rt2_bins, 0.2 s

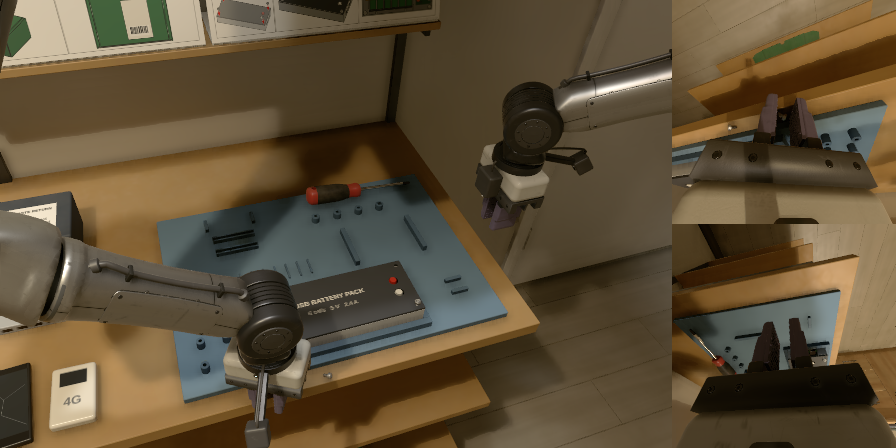R -3 -238 123, 0 0 -100, -100 0 0, 16. L -135 151 19, 0 0 -100, 50 87 0, 19. Base. Camera -503 213 688, 67 -25 -69, -31 -95 4

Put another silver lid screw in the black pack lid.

0 128 128 128 128 128 128 212 128 129 124 128 128 128 204 128 128 128
